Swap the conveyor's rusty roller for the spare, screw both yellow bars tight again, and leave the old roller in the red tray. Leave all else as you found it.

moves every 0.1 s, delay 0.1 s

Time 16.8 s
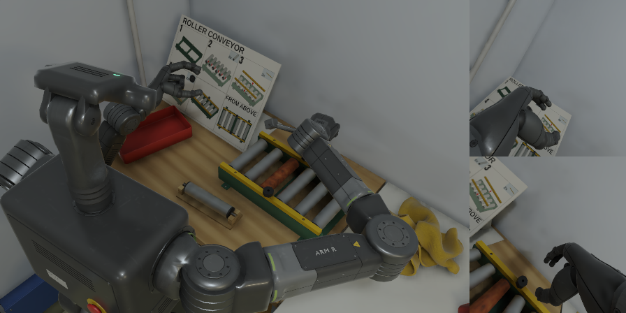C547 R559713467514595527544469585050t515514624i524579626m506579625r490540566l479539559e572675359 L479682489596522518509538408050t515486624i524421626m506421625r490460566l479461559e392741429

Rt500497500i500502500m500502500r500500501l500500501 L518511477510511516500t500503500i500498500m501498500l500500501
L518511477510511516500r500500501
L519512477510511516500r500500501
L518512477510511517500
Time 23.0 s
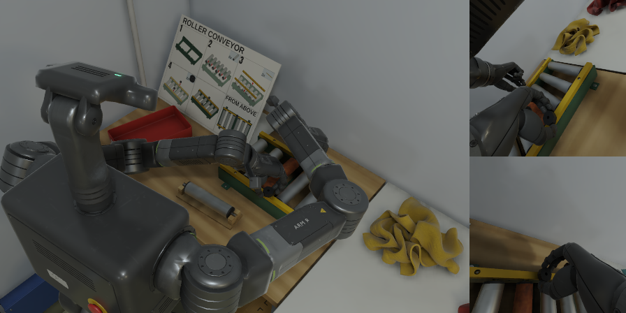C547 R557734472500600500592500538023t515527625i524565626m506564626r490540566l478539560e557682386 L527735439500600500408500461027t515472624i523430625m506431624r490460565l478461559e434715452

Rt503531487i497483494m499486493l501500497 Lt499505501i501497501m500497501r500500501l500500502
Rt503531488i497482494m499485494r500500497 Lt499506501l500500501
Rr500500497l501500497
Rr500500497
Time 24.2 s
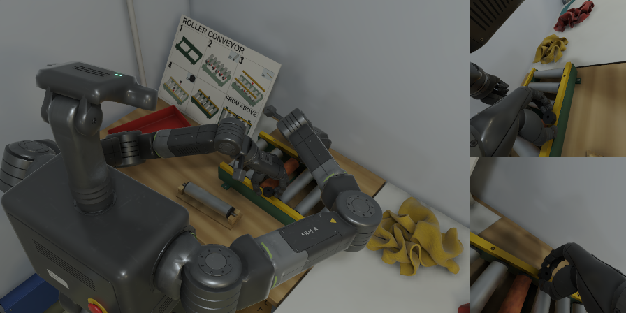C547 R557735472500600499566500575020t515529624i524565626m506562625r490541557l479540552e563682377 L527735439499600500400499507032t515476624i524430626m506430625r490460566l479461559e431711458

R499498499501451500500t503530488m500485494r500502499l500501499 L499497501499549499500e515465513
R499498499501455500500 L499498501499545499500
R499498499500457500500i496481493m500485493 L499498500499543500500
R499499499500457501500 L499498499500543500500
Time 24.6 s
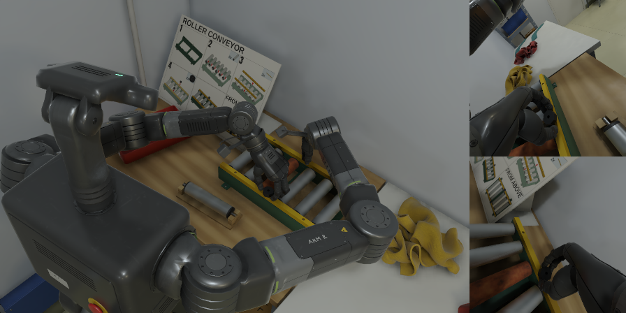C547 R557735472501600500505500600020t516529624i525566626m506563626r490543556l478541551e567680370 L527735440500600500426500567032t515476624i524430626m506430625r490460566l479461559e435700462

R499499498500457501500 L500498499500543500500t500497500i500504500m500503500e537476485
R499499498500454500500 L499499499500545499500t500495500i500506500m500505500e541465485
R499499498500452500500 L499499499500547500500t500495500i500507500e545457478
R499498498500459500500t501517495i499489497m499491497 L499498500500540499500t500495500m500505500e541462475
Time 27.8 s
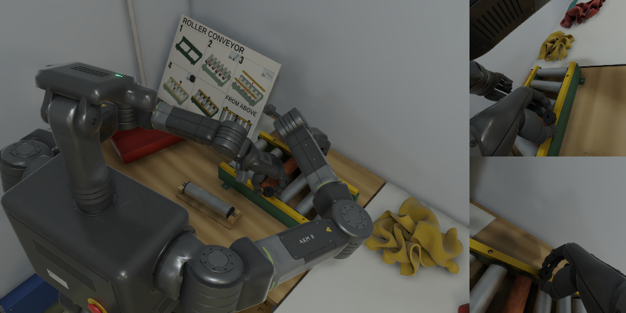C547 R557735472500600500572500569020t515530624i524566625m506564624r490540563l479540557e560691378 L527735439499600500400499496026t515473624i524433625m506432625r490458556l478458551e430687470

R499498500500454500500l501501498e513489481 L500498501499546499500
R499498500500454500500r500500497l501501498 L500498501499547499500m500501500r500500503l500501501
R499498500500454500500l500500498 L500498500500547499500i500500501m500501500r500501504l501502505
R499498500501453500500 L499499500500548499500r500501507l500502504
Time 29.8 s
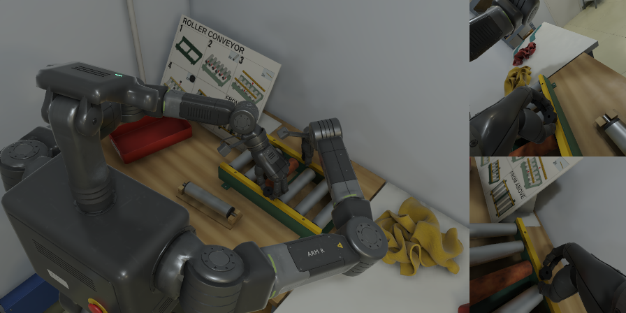C547 R557734472500600500515500599031t516524624i523571625m506570624r491540560l479540554e563693370 L527735440499600500419499558020t514470624i524435626m506437625r491460559l479461553e433679470

R499499500500544500500r500500502l500500503 L497499497500457499500t505483495i499510497m499507497l500499499e492514501
R498498501500547499500t499504500i500495500m500496500r499501505l500500503 L498499497500453499500t505484496m500506498e497538494
R497499501499554499500m500495500 L498499497500445500500t505485496r500499499l500499499e508545486
R497499500499548499500i500495500m500495500r500501503 L499498497500451499500t502492498i499505499m500503499
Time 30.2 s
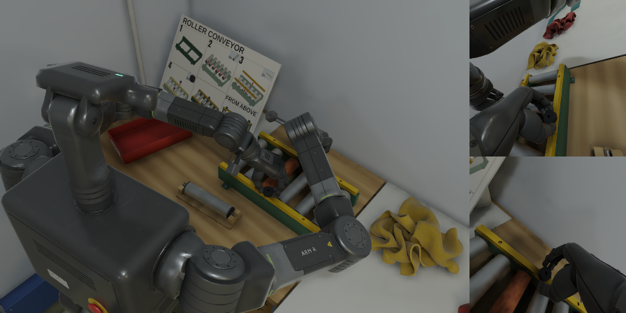C547 R557734472499600501567500574029t515525624i524569625m506569625r490539563l479539558e557698376 L527735440500600500400500506020t514470624i524434626m506436625r490459557l478459552e430682471

R498498500500530499500t501502500i500499500m500499500 L499498497500470499500t500500499i499500500m499500500r500501500l500501500
Rt502513497i499494498m500494497r500500498l500500498 L500498498500489499500t500501500i499499500m499499500r500501501l500501501
R499499498499502500500t503524492i498489496m499488494r500500497 L500499498500497500500t500501500i500498500m500499500
Rt504529489i498487495m499486493l501500497 Lt501502500i500498500m500498500
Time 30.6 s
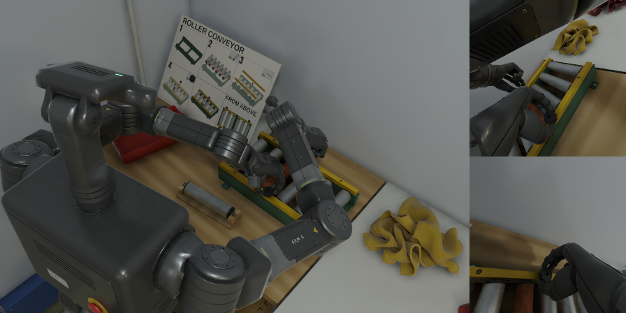C547 R557734473500600501592499539024t514527624i524565625m506566625r490540566l479539559e551699385 L527734440501600500407500462023t513472624i524433626m505435625r490459557l478460551e433690468

Rr500500497l501501497 L499499499t501502500i500497500m500497500
R499498499500500500500t503528489i497485495m500485494r500500497 Lt501504500i500497500m500496500
R499498499500497500500r500500497l500500498 L499498499500503500500r500500501l501500501
R500498499500481500500r500500497l500500498 L499499500500519500500t501502500i500500499m501499500r500500504
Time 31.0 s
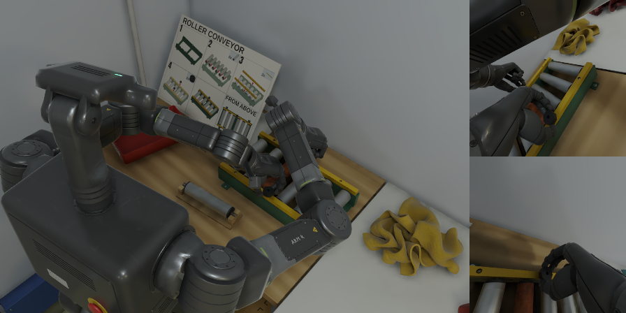C547 R557734472500600500592500539020t515530624i524564625m506565625r490540561l479540556e550699386 L527734439500600500408500461030t514476624i524430626m505431625r490459557l478460552e433690467

R500498498500463500500 L499499500500538500500i500501500m501500500r500501504l501501505e485486511
R500498498500453500500t502527489r500501497l500501498 L499499501500548500500r500502503
R500498498500451500500 L499498501500548499500r500500505
R500498498500453500500t499527489l500501498 L500498500500546499500l500500502
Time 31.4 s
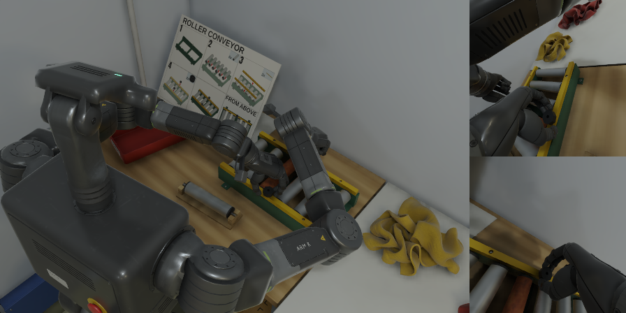C547 R557734472500600499566500575020t517530624i523565625m506565625r490540558l479540553e558698376 L526735439499600500400499507031t515477624i524430626m506431625r490461562l479461557e429685471

R500498499501453500500r500501498e516489481 L500498501500546499500l500500502
R500498499501453501500 L500498500500547499500
R501498498500453501500 L499499499499547500500r500500501l500500502
R501498499500451500500t499527490r499502499l500501499 L499499499499549500500
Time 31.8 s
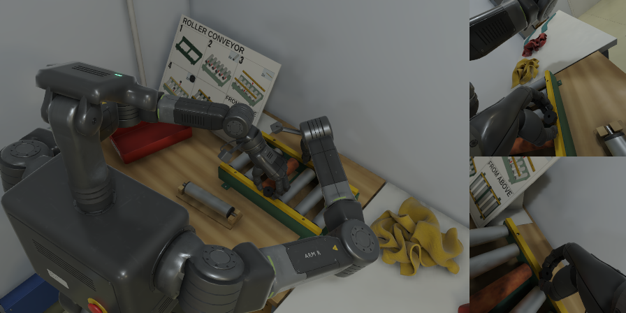C547 R557734472500600500519500598020t516530624i523565625m506565625r490541556l478541552e562696371 L527734440500600500417500555031t515477624i524430626m506431625r490460565l479461559e432686469

R501499499500450500500 L500499499500551500500i500502499
R501498499501450500500 L500499498500551499500t500495500i500507499m500505500e546490472
R501499499500450500500 L500499498500550500500i500506500e550480467
R501499500500453500500t499521493i499488497m500488496 L500499500500546500500m500505500
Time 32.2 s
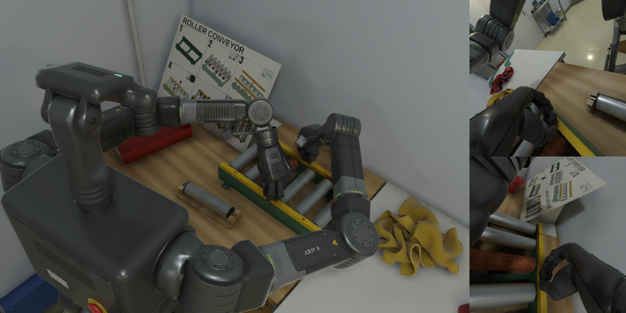C547 R557734472500600500457501590021t516530624i523565625m506565625r490543556l478542551e560693375 L527734440500600499467501595029t515476624i524433625m506432625r490460566l478461560e446686461

R500498500500467500500t499507498i500496499m500496499 L499498501501532500500t500496499i500502499m500502499
R500498499501487500500t500499500i499500500m500501500 L498499501501512500500t501484495i499508497m500506497r500500498l500500498
R500499499500514500500t500499500i499501500 L498499501501486500500t502473490i498514495m500511495r500500497l501500497
R500499499500534500500t500498500i499501500m500501500 L498499501500466500500t502471489i497516495m499513494e465507531
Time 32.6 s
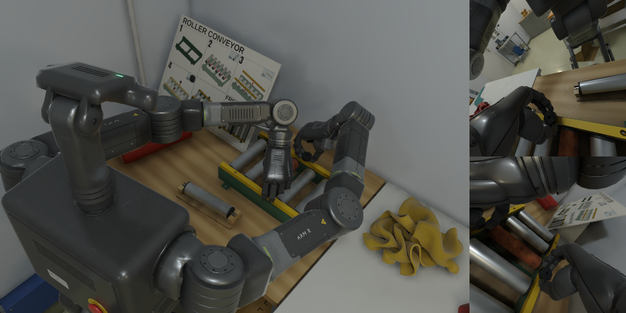C547 R557734472500600500423500564024t516528624i524567625m506567625r490543556l478542551e555689385 L527735440499600500509500600022t516472624i524435625m506435625r490460565l478461559e457681453

R499499498500546500500t500498500i500502500m500502500 L498498500500454499500m499514494r500500497l501499497
R498499498500550500500t500497500i500502500 L498498500500450499500i497516495r500500497
R498499499500550500500i500502499m500502499e503521477 L498498500500449499500l500500498e456499529
R498499500501548500500i499500499m500501499e491530490 L498498500500451499500m500513495r500500497l500500498e463488524
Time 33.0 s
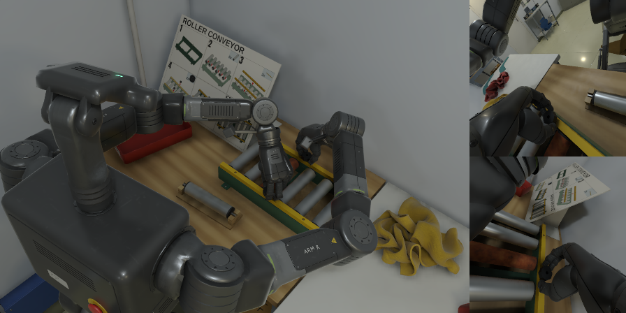C547 R557734472500600500463501593028t516526624i524570626m506569626r490543556l478542551e561693374 L527735440499600500460500592020t514471624i524435625m505436624r490460562l479460556e444684464

R497499500501547500500m500499500e482536500 L498498500500453500500
R498498500500545500500t499499500i500499500m500499500r500499502l500499501 L498499500500456500500r500499497l500499498
R498498500500544500500r501497503l501497503 L498499499499457500500e486485509
R499498500500543500500r500497503 L498499499500458499500t504473490r500499498l500499498e490502504
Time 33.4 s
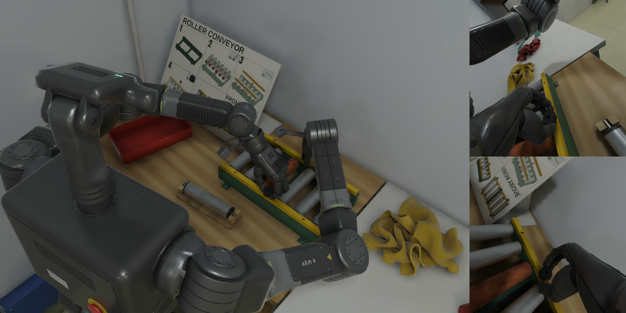C547 R557734472500600500523500597030t516525624i523570625m506569625r490543556l478542551e557704372 L527735440499600500415499552020t514470624i524435625m505436625r490460559l479460553e432678471

R497500500500543500500t500502500m500498500r500498509l501498508 L498499498500457500500e495524498
R497499501499550500500t500504500i500497500m500496500r500500508 L499499498500450500500e503544489
R497499501499554500500 L499499499500445500500t504480493i498512496m500510496r500499499
R497498500499540499500t500499500i500497500m500496500 L499498499500459499500t501493498i499504499m500504499r500499500
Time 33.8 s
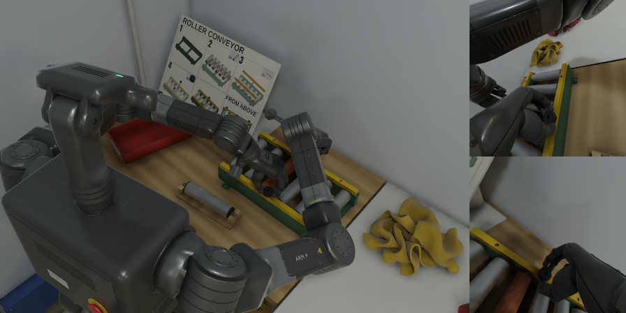C547 R557734472499600500573500569027t515526624i523569625m506567625r490540564l479539558e551706379 L527735439500600500400500498020t513470624i524435625m505435625r490459557l478459552e430684471

R498499499500516499500i500499500m500501500 L499498499500483500500t500501500i500499500m500499500r500500501
R500499498499486499500t501510498i500496499m500495498r500500499l500500499 L499499500500513501500t500501500i500499500m500499500r500501501
R499499498500463500500t502522494i499491498m500490496r500500497l501500497 L499499500500536501500t500501500i500498500m500498500
R499499498500452500500t503529490i498487496m500486494 L499499500500548501500t500502500i500498500m500498500e487484510
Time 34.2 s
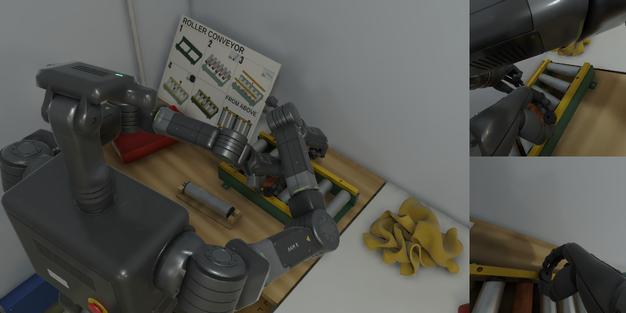C547 R557734472500600500589500545025t515527624i524567625m506567625r490540566l479539560e546706385 L527734439500600500405500469024t513472624i524433625m505434625r491459558l478459552e432689468

R500499499500452500500t502528489i498486495m500486494r500500497 L499498500500548500500t500503500i500497500m500497500
R500499500500453500500r500500497l501500497 L500498501500546499500i500498500
R500498500500453500500t501526490 L500499501499545499500m500499500r500500502l500501501
R500498499500453501500i498486496r500500497 L500499500500546499500t501501500m501500500r500500504l500501504
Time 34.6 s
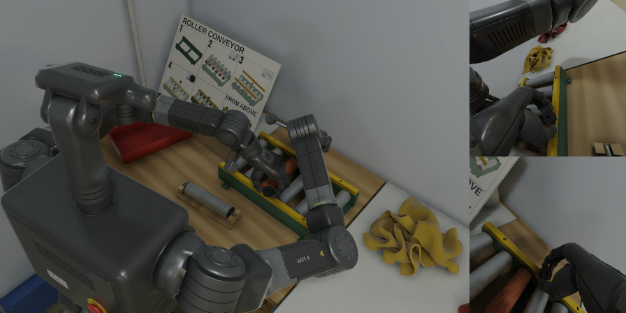C547 R557734472501600500547500588021t517530624i524566625m506565625r490540562l479539556e554706375 L526734440499600500404499529029t513475624i524431625m505431625r491459558l478459552e429684471

R499499500500453501500r500500497l500500498e510486497 L499499500500548500500i499500500l500501503
R499499499500450501500 L499499499500551500500m501500500l501502503
R500498499501447500500r499501497l500501498 L499499499500554500500t501500501i499502500m501502500r499500505l501501505
R500498500501447500500 L499499498500554499500t501496501i500505500m500505500e548489470
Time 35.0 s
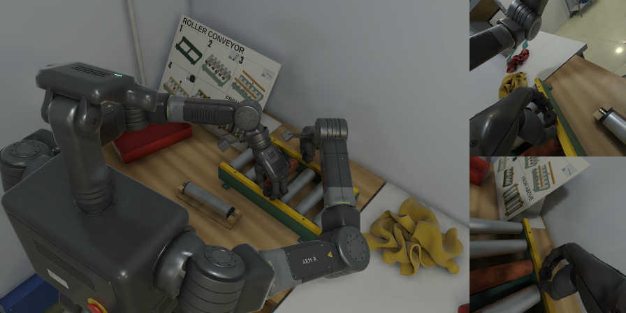C547 R557734472500600499487501599021t516530624i524566625m506566625r491540559l479539553e558701373 L527734440499600500438500579030t514476624i524430625m506430625r491459561l478460555e438686466

R499499500500449500500 L499499499500552499500i500505500m500505500e551480466
R499499500500455500500t500517494i498491497m500491496 L500498500500544500500t500495500i500505500m500505500r500500501
R499499499500471500500t500504499i499498499m500498499r500500501 L499499501500528500500t500492498i500503499m500503499
R499498499500492500500t500499500i500501500m500501500 L499499500500507500500t500481494i499509497m500508496r500500497l500500498
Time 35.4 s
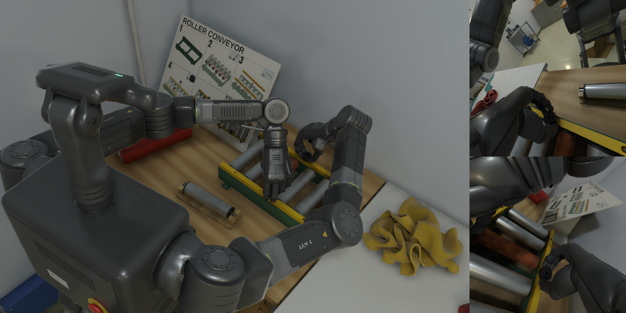C547 R557734472500600500425500566021t516530624i524567625m506566625r490541557l479540552e552691388 L527734440500600499505501600024t516474625i524434626m506435626r490459566l479461559e458681452

R499499499500518499500t500499500i500501500m500501500 L498499501501482500500t501470488i498514495m499512494
R498499498500537499500t500498500i500501500m500501500 L498498500501463500500t501471488i498515495m499513494r500500497l501500497e463508533
R497499498500550500500t500498500i500502500m500502500e512531461 L498498500501450500500t501470488i497516495m499515494r500500497l501499497
R496499499500555500500e497538472 L498498500500444499500
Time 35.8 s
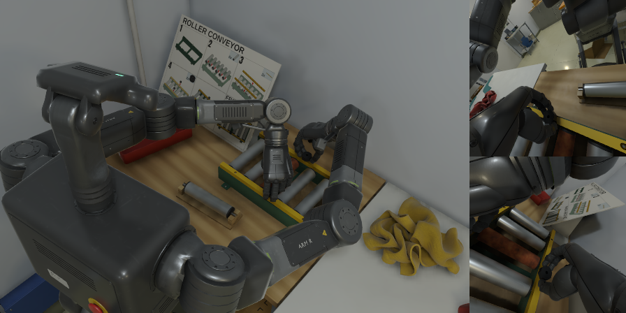C547 R558734472500600500438500578025t516528624i525569625m506568625r490541558l479540552e555695382 L527735440499600500488500599020t516470624i524435625m506435625r490460563l479461557e452682458

R497498500501555500500e486538485 L498498500500444499500r500500497l500500498e454493530
R498498500501551500500t500498500i500499500r500500501l500499501 L498498500500449499500t502472489i498515495m500514494r500500497l500500498
R499498500500548500500r500500502 L499498500500453500500t502474491i498513496m500513495l500500498
R499499500500545500500l500500502 L499498500500456500500t502476492r500499497l500499498
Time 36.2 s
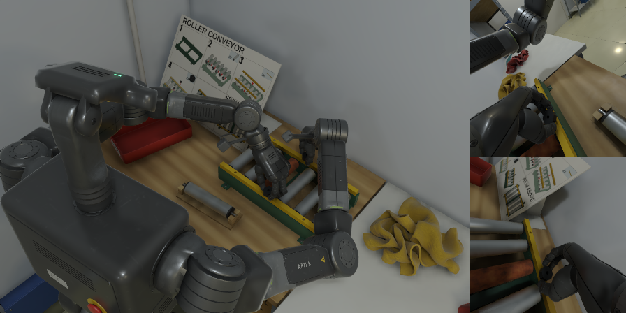C547 R557734472500600500502500600029t516526624i525570625m506570625r490541558l479540553e553708373 L527735440500600500427500568020t515471624i523436625m506435625r490460560l479460554e435681469

R498499500500543500500t499499500r500500502l500500503 L499499499500457500500t502478492i498511496m500512495l500499498e489492506
R498499500500542500500t499499500i499501500r500500506l500500503 L498499499500457500500t502479493i499510497m500511496e493513501
R498499501499547500500t499503500i499496500m500496500l500500505 L498499499500453500500t502481494m500510496r500499499l500499499e498538493
R498499501499555500500 L499499499500445500500e509544486
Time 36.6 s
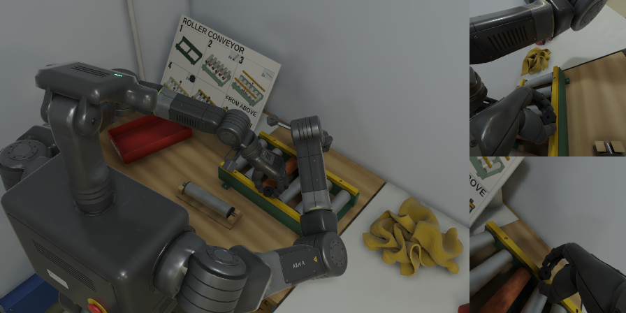C547 R557734472500600501556500583030t516525624i524569625m506570625r490540562l478539556e549712377 L527734439500600500402500520021t514471624i524436625m506435625r490459557l478459552e430678472

R497498501500547499500m500496500 L499498499500452499500t501491498i499505499m500506498
R497498499500527499500t500498500i500496500m500496500 L499498500500471499500t501500500i499500500m500501500r500501500l500501500
R499499499499498499500t502510498i499496499m500496499r500500499l501500499 L499498500500501500500t500501500i499499500m500499500
R500499499499471500500t503522493i498490497m499490496r500500497l501500497 L499499500501528501500t500501500i499498500m500499500e490490507
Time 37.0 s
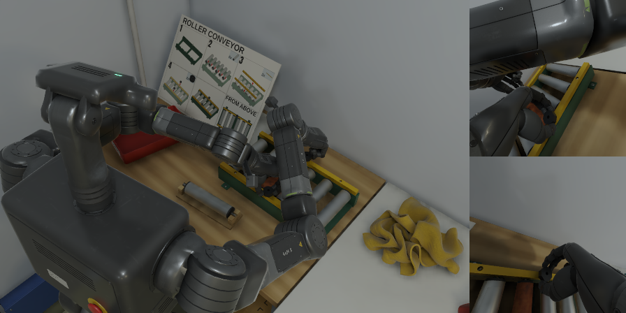C547 R557734472500600501592500540025t514526624i524566625m506566625r490541566l478539559e540711387 L527734439501600500407501464023t514472624i524435626m507434626r490458557l478459551e433690468

R499499499500455500500t503526491i498488496m499489495 L498499500501545501500t500501500i500498500m500498500e487482511
R499498499500451500500t502522493i499489497m500491496r500500497l501500497 L499499501500549500500t500503500i500497500m500497500
R499498499500453500500t501523492i499487496m500490496r500500497l501500498 L500499501499547500500i500497499m500496499
R500498499500454500500l500500498 L500499501499546500500m500498499
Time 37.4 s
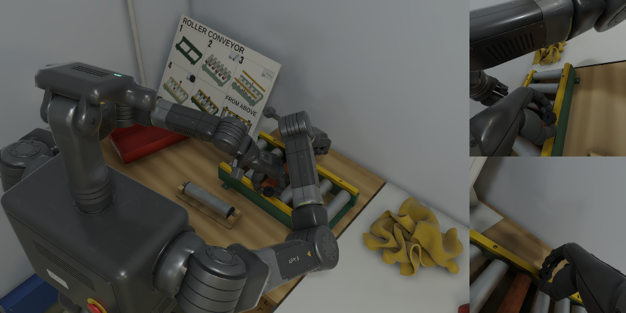C547 R557734472500600500564500577021t516529623i523566625m506564625r490540563l479539556e547712379 L526734439500600500400500508027t514474625i524432626m507431626r490459557l478460551e429685471

R499498499501454501500t501525491i498486495m500489495r500500497l500500498 L499498500500546500500i500499500r500500502l501500501
R499498499501453501500t501526490i498485495m500488495l500500498 L499499499500547499500m500501501r500501504l501500503
R499499499500450501500r500501497l500501498 L499499499500550499500t501500500l501501503
R500499499500447500500l500501498e507476514 L500499499499554500500m500501500r500500506l500501506
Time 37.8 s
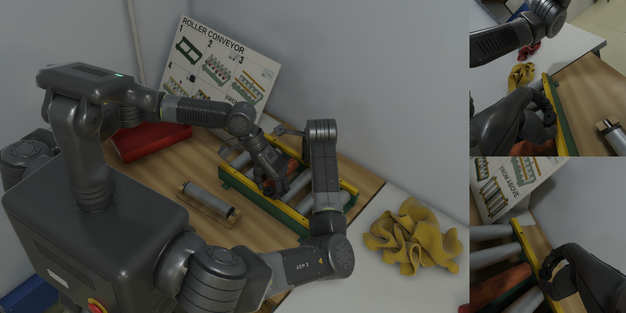C547 R557734472500600500509500600020t515530623i524565625m506564625r490540559l479539554e553709374 L527734440499600500422499563032t514476625i524430625m507429625r490460559l478460553e433686469

R500498499500446500500 L499499499500555500500t501494500i500505500m500505500r500500506l500501506
R500498499500448500500r499501498l500501499 L500498499500553500500m500506500e551481466
R499499500500451500500t502521493i498488496m499490496 L499499499500549499500i500505500
R499498499500465500500t500508498i499495499m500496499r500501500 L500498500500534499500t500495499i500502500m499502499
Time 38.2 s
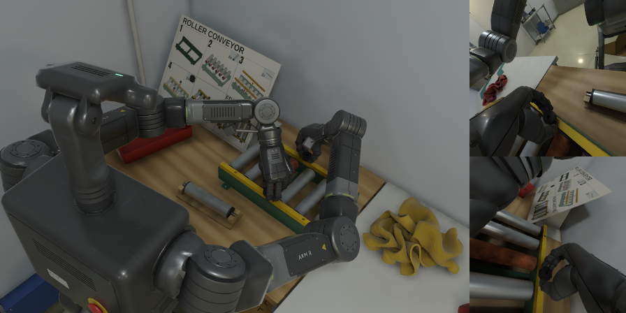C547 R557734472500600500445500583020t515530623i524565625m506564625r490541557l479541552e554700381 L527735440499600499480501598025t515473625i524433625m507433626r490460565l478461559e450684459

R499498499500483500500t500499500i500501500m500501500r501499501l500499501 L499499500500517500500t500484495i499507498m499506497r500499498l500500498
Rt499499500i500501500 Lt502474490i498512496m499510495r500500497l501500497
Rt499498500i500501500m500501500 L498498500t501478492i499511496m500508496
Rt499498500i500501500m500502500 Lt501479493i499512496m500509497r500500497l501499497
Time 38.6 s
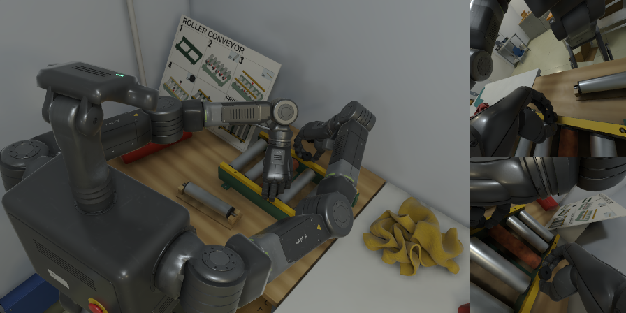C547 R558734473500600501422499562024t515528624i525568625m506566625r491541557l478540552e551693389 L527735440500600499512501599021t516470624i523434625m506436625r490460564l479461558e459681451

Rt500497500i500502500m500502500 Lr500500497
Rt500498500m500502500 Ll500500498
Lr500500497l500500498
R498499499t500499500
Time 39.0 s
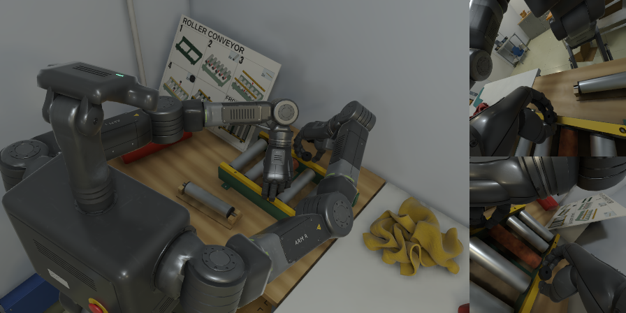C547 R558734472500600500422500562029t515526624i525570625m506569625r491541558l478540552e551693389 L527734440499600499511501599020t515470624i524434625m506436625r491460561l479460555e459681451

R497499498i499499500r499500503l500500502 L497497499r500499497l500499498
Rt500499501r499499504l501499505
Rt500499501i499500500m500501500r500498504
Rr500500505l501499504 Lt503475491i498514496m500510496r499499498l500499498
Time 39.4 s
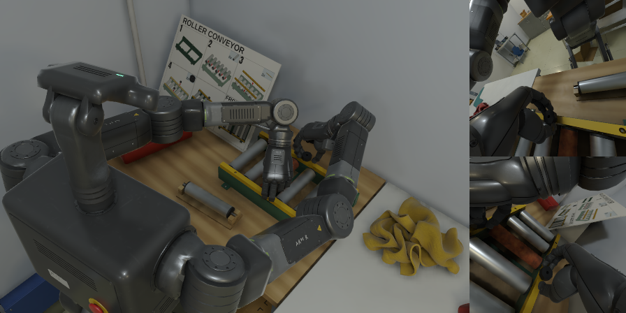C547 R557734472500600500422500562030t515525624i524569625m506569625r490540561l479539556e551693388 L527734440500600499511501599020t515470624i524434625m506436625r491459558l479459553e459681451

Lt503473490i498515495m500512495
Lt503472489i497516495r499499499
R498499499500508500500r500500502l500500501 L497497500500492500500r500498499
R498498499500524500500 L497497500501475500500i498515495e475504524
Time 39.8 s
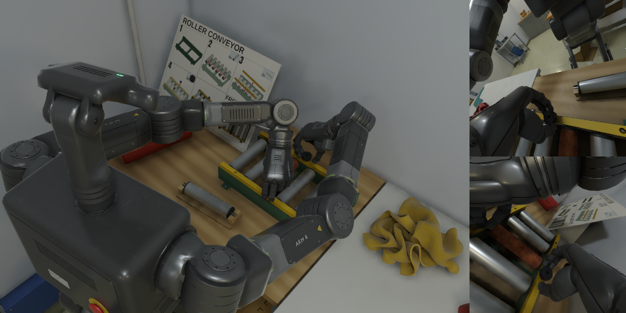C547 R557734472500600500422500563031t514524625i523570625m506570625r490540565l479539558e551693388 L527734440499600499511501599020t514470624i524435625m507436625r490458556l478459551e459681451

R497499499500539500500e507531469 L496497500501460500500t504474490i498514495m499511495
R496498499500550500500e499539470 L496497500500449500500t504475491i498514496m499511496
R497498499500556500500e491539477 L496497500500443499500t505477492i498512496m499510496
R498498499500556500500 L497497500499444499500e455491530
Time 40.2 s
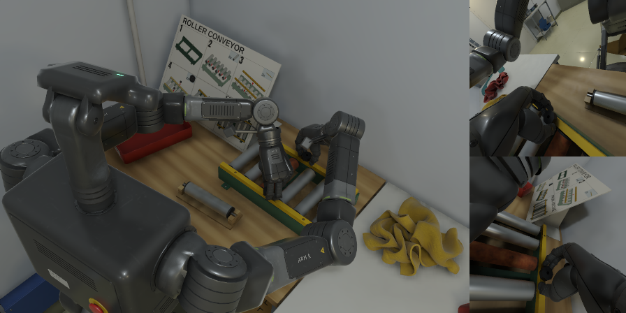C547 R557734472500600500463500593031t514524625i523570625m506570625r490540566l479539559e553703379 L527734440499600500460499592020t513470624i524435625m506436625r490457556l478459551e446683462

R498498500500551500500 L497497500500449499500t506479493
R498498500500546500500 L497497499500454499500m500510496
R498499500500544500500 L497497499500456500500t505480493
R498499500500543499500 L497497498499457499500e489497505
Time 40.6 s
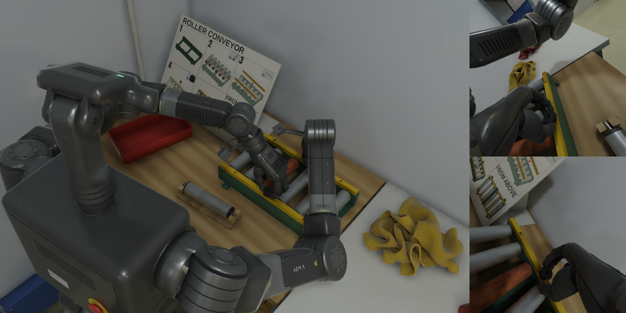C547 R557734472499600500534500594031t514524625i524570626m506570625r490540566l479539559e548714375 L527734440499600500409499542020t514470624i524434625m506435625r490457556l478459551e431676472

R498499500500542499500t501503500m500498500 L497497498499457500500t505478493i498514496e494519499
R498498500500548499500t501506500m500495500 L497498497500451499500t505477492m500511496e499542492
R498498500500554500500m500495500 L498497498500445500500t505480493i498513496m500510496e511542485
R498498500500543500500t500504500m500495500 L498497498500456499500t502492498i499506499m500505499
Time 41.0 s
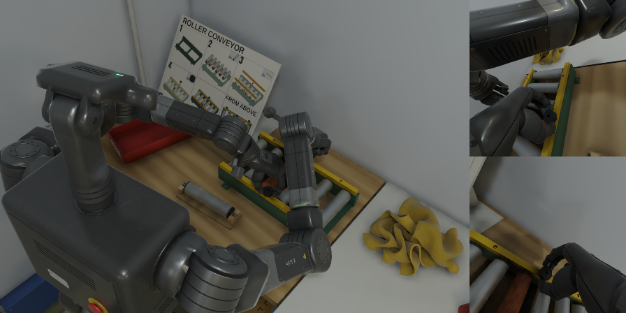C547 R557734472500600500577500564027t515528625i523570626m506567626r490540566l479539559e542715380 L526734440500600500400500491020t514469624i524434625m506435625r490457556l478459551e429683471

R498498500t501508498i500495499m500495498r500500499 L499497498500477499500t500501500i499500500m499500500
R499499499499492499500t502519494i499489498m499489495r500500497l500501498 L499497498501508499500t499501500i500499500m500499500
R499499499499467499500t502519493i499490497l501500497 L499498498501532500500t499502500i500499500m500498500e489488509
R499499499500453500500r500500497l501501497 L498499500500546501500t500502499i500498499m500498499
